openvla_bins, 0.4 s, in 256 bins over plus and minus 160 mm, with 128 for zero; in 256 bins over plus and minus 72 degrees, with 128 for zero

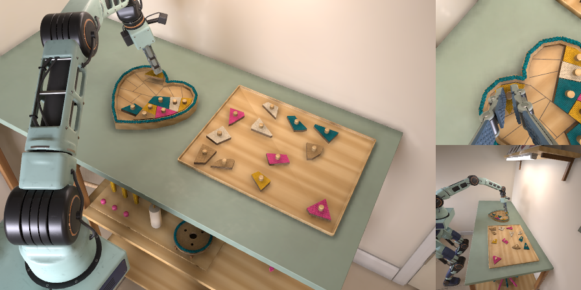R -201 -254 1403, 21 55 81, 44 68 -58, 13. Base. Camera 974, 4 -66 -75

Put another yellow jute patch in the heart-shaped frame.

128 136 136 128 128 128 0 128 128 128
